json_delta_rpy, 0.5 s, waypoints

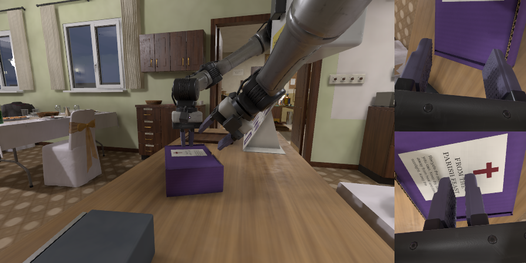R 409 144 111, 0 0 -100, 96 28 0, 14. L 321 239 156, 68 -26 -69, -73 -14 -67, 61. Base. Camera 309 745 262, 11 -98 -18, -99 -11 0

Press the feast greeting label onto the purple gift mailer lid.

{"right": {"position": {"x": -34.3, "y": -9.4, "z": -21.4}, "rotation": {"roll": 0.0, "pitch": 0.2, "yaw": 0.0}}, "left": {"position": {"x": -3.8, "y": 117.5, "z": 13.3}, "rotation": {"roll": 3.8, "pitch": 10.6, "yaw": 0.3}, "grip": 0.85}, "base": {"forward": -0.1, "left": 0.0, "turn_left": 0.0}}
